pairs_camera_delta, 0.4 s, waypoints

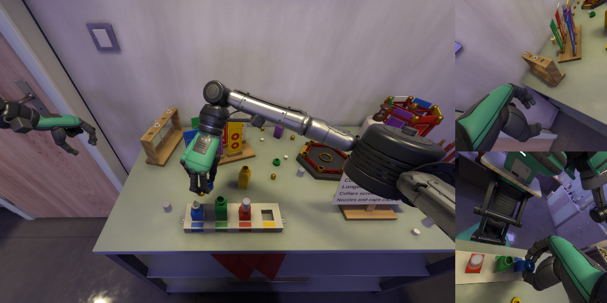R -51 83 478, 0 72 70, -44 62 -64, 21, tips 16 28 124, 24 63 125, 6 65 125, -10 43 56, -22 42 51. L -459 -17 583, 0 71 71, -50 61 -61, 38, tips 15 -20 125, 23 -74 125, 6 -73 125, -10 -40 66, -21 -39 60. Base. Head 0 40. Camera 1362, 0 -72 -70

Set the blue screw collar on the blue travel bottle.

R: position x=-36 y=+22 z=-2 rotation rx=-0.1 ry=-10.3 rz=-10.1 grip=-14 thumb thumb_x=+2 thumb_y=+23 thumb_z=-8 index index_x=-3 index_y=-11 index_z=-3 middle middle_x=+0 middle_y=-10 middle_z=-4 ring ring_x=+0 ring_y=-1 ring_z=+1 little little_x=+0 little_y=+0 little_z=+0 | L: position x=+0 y=+0 z=+0 rotation rx=+0.1 ry=+0.3 rz=+0.2 grip=-1 thumb thumb_x=+0 thumb_y=+0 thumb_z=+0 index index_x=+0 index_y=+0 index_z=+0 middle middle_x=+0 middle_y=+0 middle_z=+1 ring ring_x=+0 ring_y=+0 ring_z=-1 little little_x=+0 little_y=+0 little_z=+0 | base forward=+0 left=+0 turn_left=+0.0
